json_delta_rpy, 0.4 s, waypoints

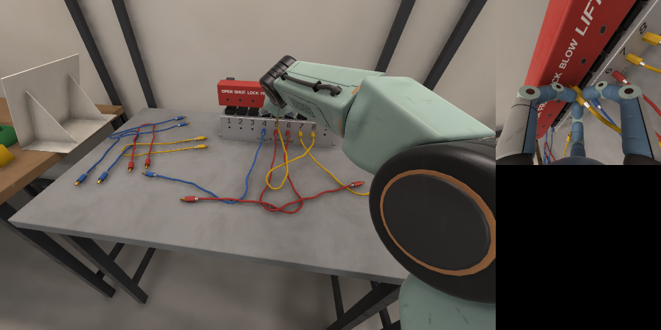R 725 213 1025, 81 0 -59, -59 0 -81, 13, tips 0 -12 129, 14 8 131, -14 7 131. Base. Camera 91 222 1318, 75 11 -66, 14 -99 0

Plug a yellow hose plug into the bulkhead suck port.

{"arm": {"position": {"x": 4.1, "y": -0.1, "z": 2.2}, "rotation": {"roll": 0.1, "pitch": -3.7, "yaw": -0.4}, "grip": 0.00, "thumb": {"thumb_x": 0.0, "thumb_y": 6.5, "thumb_z": -3.0}, "index": {"index_x": -24.0, "index_y": -8.9, "index_z": -22.1}, "middle": {"middle_x": 24.0, "middle_y": -9.0, "middle_z": -21.5}}, "base": {"forward": -0.1, "left": -0.3, "turn_left": 0.0}}
